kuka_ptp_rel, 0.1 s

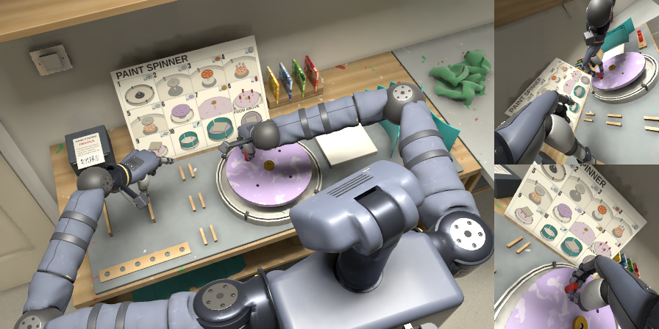R joints 96 12 -107 93 57 -69 90, 575 33 108, 0 1 -100, 100 3 0, 10, tips 15 35 124, 24 61 125, 7 59 125, -10 43 56, -22 42 50. L joints 65 78 -64 109 108 -46 -29, 517 287 180, 16 -19 -97, -63 74 -25, 72, tips 15 13 123, 16 -105 124, 6 -43 74, -10 -40 67, -21 -39 60. Torso joints 676. Base. Camera -208 246 1199, 56 -15 -82, -30 -95 -3

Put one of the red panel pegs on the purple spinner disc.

R: GRIP(0.0)
L: GRIP(72.2)
